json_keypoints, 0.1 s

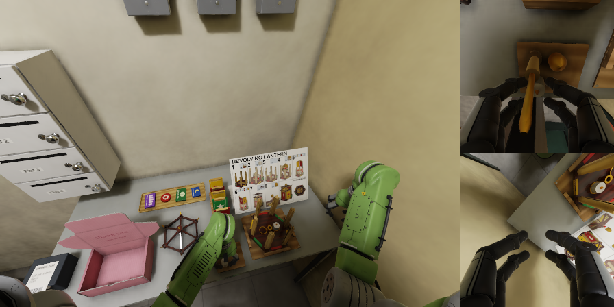R 460 -411 225, 12 -7 -99, 49 87 0, 26, tips 18 -21 146, 18 21 147, -18 21 147, -18 -21 147. L 340 29 49, -9 -2 -100, 24 -97 0, 22, tips 19 19 147, 18 -19 147, -18 -19 146, -18 19 147. Base. Camera 116 0 837, 74 2 -67, 2 -100 0
{"right": {"points": [444.8, -403.3, 344.2, 448.6, -431.4, 225.3, 471.0, -391.4, 225.4], "thumb": [18.4, -21.0, 146.5], "index": [18.4, 20.8, 146.7], "middle": [-18.4, 20.8, 146.7], "ring": [-18.4, -20.8, 146.7]}, "left": {"points": [351.1, 31.4, 168.1, 344.8, 8.2, 48.6, 334.6, 49.2, 48.7], "thumb": [18.7, 19.3, 147.0], "index": [18.4, -18.9, 146.8], "middle": [-18.4, -19.0, 146.5], "ring": [-18.4, 19.1, 146.7]}, "base": [0.0, 0.0, 0.000]}

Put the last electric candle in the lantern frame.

{"right": {"points": [444.5, -403.3, 344.4, 448.2, -431.5, 225.5, 470.7, -391.2, 225.6], "thumb": [18.4, -21.4, 147.0], "index": [18.4, 21.4, 146.7], "middle": [-18.4, 21.4, 146.7], "ring": [-18.4, -21.4, 146.7]}, "left": {"points": [349.8, 31.8, 160.6, 343.8, 8.4, 41.2, 333.5, 49.5, 41.2], "thumb": [18.7, 20.0, 146.5], "index": [18.4, -19.0, 146.7], "middle": [-18.4, -18.9, 147.1]}, "base": [0.1, 0.0, 0.000]}
